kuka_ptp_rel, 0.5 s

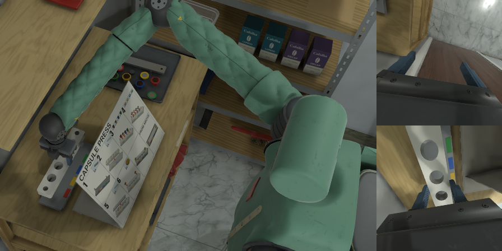R joints 97 32 -123 97 -88 60 156, 790 -137 114, 0 0 -100, -100 6 0, 49. L joints 68 38 -68 86 -108 96 -137, 888 233 208, 0 0 -100, 0 100 0, 110. Torso joints 770. Base. Camera 287 568 1635, 7 -54 -84, -96 -27 10

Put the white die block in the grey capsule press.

R: PTP_REL {A1 -1.50, A2 -0.14, A3 -0.51, A4 -0.13, A5 -1.52, A6 -1.19, A7 0.75}
R: GRIP(39.2)
